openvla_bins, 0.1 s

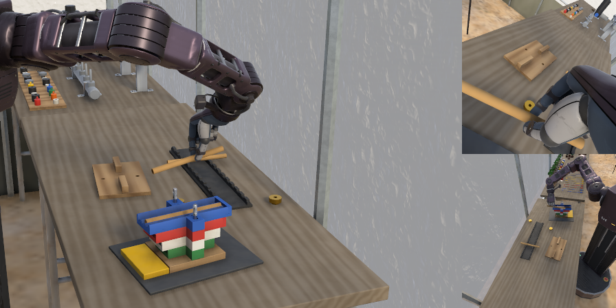R -71 1 1433, -20 95 25, -48 -32 82, 2, tips 13 29 104, 14 48 105, 5 38 53, -9 35 47, -18 35 43. Base. Camera 676, 2 -94 -35

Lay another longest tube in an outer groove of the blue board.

126 134 112 129 127 126 2 128 128 128 128 128 128 128 128 128 128 128 128 128 128 128 128 128 128
